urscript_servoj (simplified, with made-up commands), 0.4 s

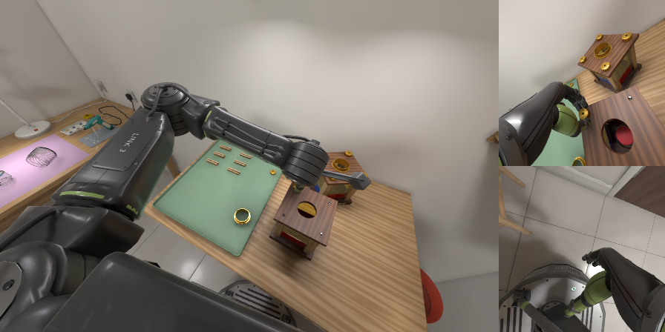R joints -35 14 -5 41 -91 8 -135, -63 -312 445, 37 52 -77, -37 -67 -64, 96, tips 15 -12 123, 21 106 124, 4 106 125, -13 107 122, -28 104 102. L joints 95 16 -96 118 57 -91 102, 414 -19 1017, -1 0 -100, -100 2 1, 20, tips 15 -29 124, 24 -64 125, 6 -65 126, -10 -40 66, -21 -39 59. Torso joints 457. Base. Head 19 48. Camera 95 24 1425, 63 22 -74, 32 -95 0
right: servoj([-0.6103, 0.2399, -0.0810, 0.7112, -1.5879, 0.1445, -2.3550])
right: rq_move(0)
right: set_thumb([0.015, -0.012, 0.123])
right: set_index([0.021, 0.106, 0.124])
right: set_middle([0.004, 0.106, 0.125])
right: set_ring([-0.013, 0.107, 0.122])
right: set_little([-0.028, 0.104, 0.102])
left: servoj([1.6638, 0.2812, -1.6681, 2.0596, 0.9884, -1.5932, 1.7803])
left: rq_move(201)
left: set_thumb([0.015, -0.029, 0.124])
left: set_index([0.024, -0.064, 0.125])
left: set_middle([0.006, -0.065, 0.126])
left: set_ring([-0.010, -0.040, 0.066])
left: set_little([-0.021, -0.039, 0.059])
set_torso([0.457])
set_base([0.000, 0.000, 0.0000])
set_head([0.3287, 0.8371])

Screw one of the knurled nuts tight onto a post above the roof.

right: servoj([-0.6188, 0.2494, -0.1023, 0.7290, -1.6262, 0.1360, -2.2929])
left: servoj([1.6730, 0.3921, -1.6782, 2.1034, 0.9781, -1.3646, 1.4686])
left: rq_move(252)
left: set_thumb([0.019, -0.062, 0.110])
left: set_index([0.022, -0.051, 0.120])
left: set_middle([0.005, -0.048, 0.118])
left: set_ring([-0.010, -0.040, 0.061])
left: set_little([-0.020, -0.040, 0.055])
set_torso([0.456])
